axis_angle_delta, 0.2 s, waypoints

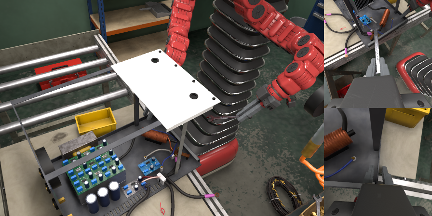R 481 159 43, 42 5 -91, 11 -99 0, 20. L 264 456 224, 54 -24 -81, -41 -91 0, 9. Camera 856 864 916, -37 -59 -72, -87 48 6

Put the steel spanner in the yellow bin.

right position: -0.1 -0.1 0.0; gripper: 2.6
left position: 0.0 0.0 0.0; rotation: -0.25 -0.34 -0.91 0.1; gripper: 0.0
